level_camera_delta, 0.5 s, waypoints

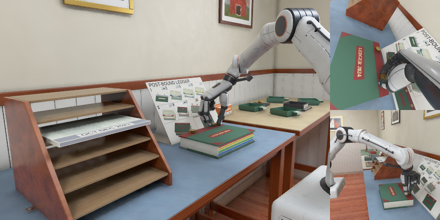R 220 273 1163, 0 100 1, -98 0 -19, 19, tips 22 45 177, 32 85 179, 8 85 178, -14 60 88, -31 58 79. Base. Camera 351, 0 18 98, 100 2 0

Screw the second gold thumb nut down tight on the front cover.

R500500500500500500505t507497499i498506499m492500500r500500499l501500499 B500500500
